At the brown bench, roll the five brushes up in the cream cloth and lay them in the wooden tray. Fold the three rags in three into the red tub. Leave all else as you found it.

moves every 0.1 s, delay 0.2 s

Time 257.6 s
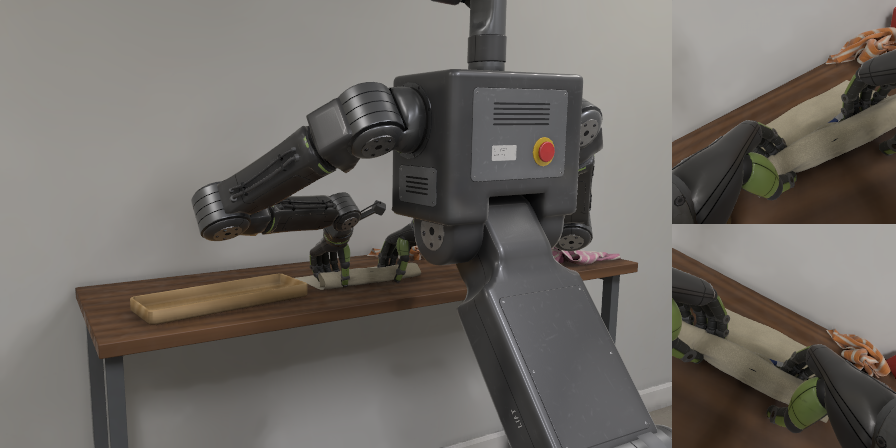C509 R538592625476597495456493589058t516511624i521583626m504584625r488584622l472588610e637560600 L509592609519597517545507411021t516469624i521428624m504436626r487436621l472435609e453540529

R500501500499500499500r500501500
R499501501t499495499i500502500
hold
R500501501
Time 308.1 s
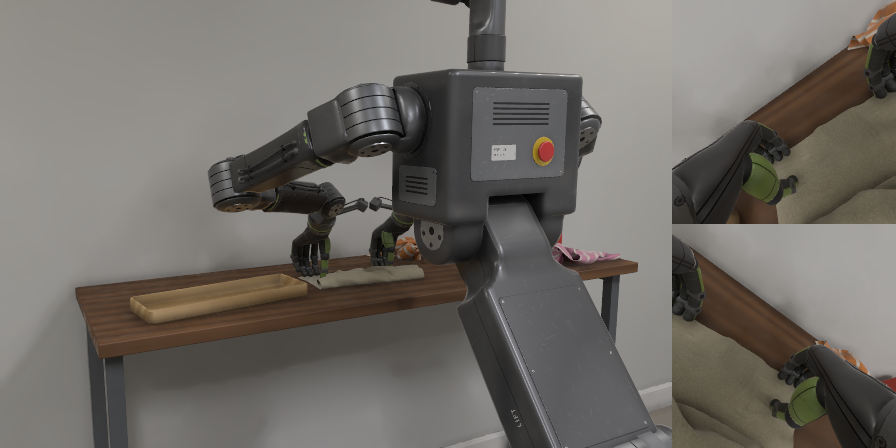C509 R535592651494600497456499590029t515525624i521569625m504569624r488570622l473572609e624552612 L495594630506600504544501410029t515476624i521431625m504431624r487430622l472428609e456531546

hold
Lt500500501
Rm500502502
Lm500498502
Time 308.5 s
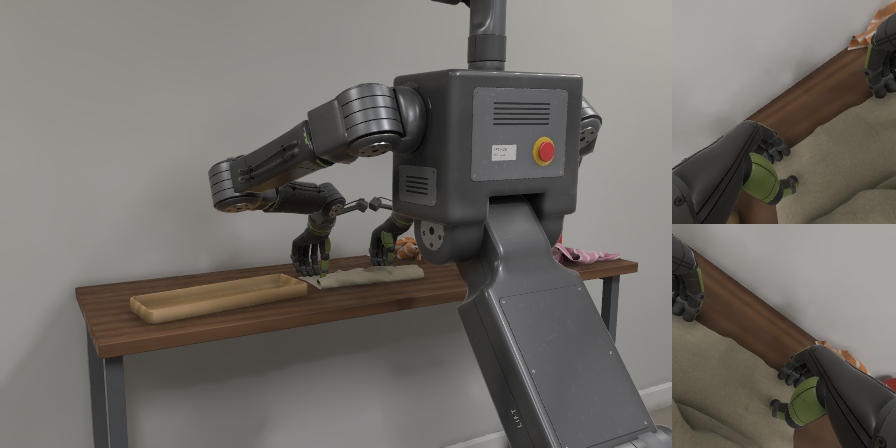C509 R535592651494600498456499590029t515524624i521569625m504568625r488570622l473572609e624552612 L495593630506600504545501410029t515476624i521431625m504431625r487430622l472428609e457531546

Rt500504500i500496500m500497501r500495500l500495500 Lt500495500i500505500m500503501r500505500l500505500
Rm500496500 Lt500494500m500504501
R501503498i500496500r500495500l500495500 Lt500494500i500505500m500505500r500505500l500505500
Rt500504500i500496500m500496500r500495500l500495500 Lt500495500i500505500m500505500r500505500l500505500
Ri500496500m500497501r500495500l500495500 L500502498t500495500i500505500m500505500r500505500l500505500
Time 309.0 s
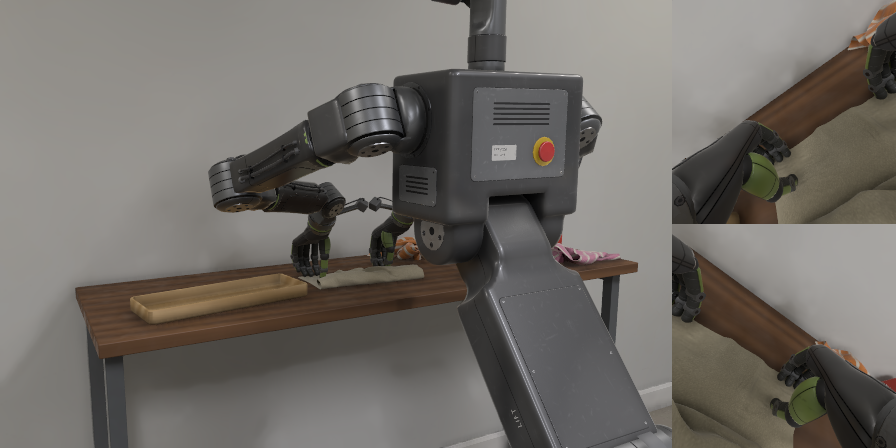C509 R535592651494600498456499590023t515527624i521566625m504565624r488566622l473568609e624552612 L495593630506600504544501410022t515472625i521435625m504435625r487434622l472432609e457530546

R501502499t500504500i500496500m500497501r500495500l500495500 Lt500494499i500505500m500504500r500505500l500505500
Rt500504500i500495500m500497501r500494500l500495500 Lt500494499i500505500m500504500r500505500l500505500
Rt500504500i500495500m500496501r500495500l500495500 Lt500494500i500505500m500504501r500505500l500505500
Rt500504500i500495500r500494500l500494500 Li500505500m500504501r500506500l500505500
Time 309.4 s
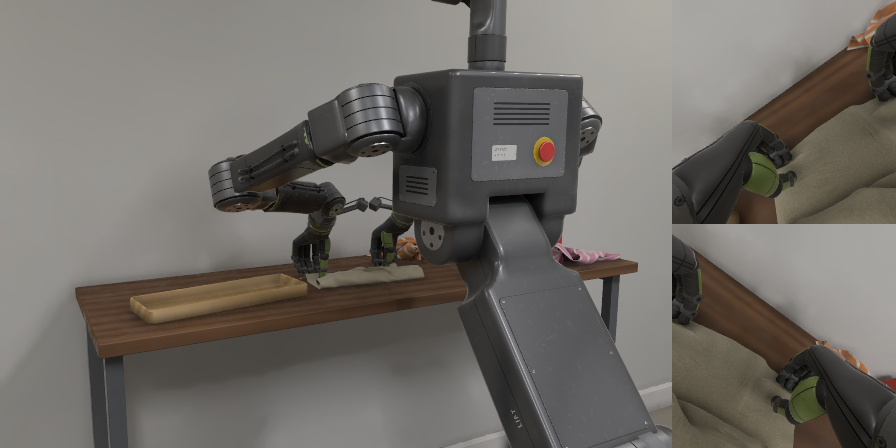C509 R535592651494600497455500590015t515531624i521562625m504560625r488560622l473562609e624552612 L495593630506600503544500410011t515467625i521441625m504440625r487440622l472438609e457530546

Rt500504500i500495500m500496501r500494500l500494500 L501502498t500496500i500506500m500504501r500506500l500505500
Rt500505500i500495500m500496501r500494500l500494500 Lt500494500i500506500m500504501r500506500l501505500
Rt500505500i500495500m500496501r500494500l500494500 Lt500494499i500506499m500505500r500506500l501505500
R501503499t500505500i500495500m500496501l500495500 L500503498t500493499i500506498m500504500r500505500l500505500
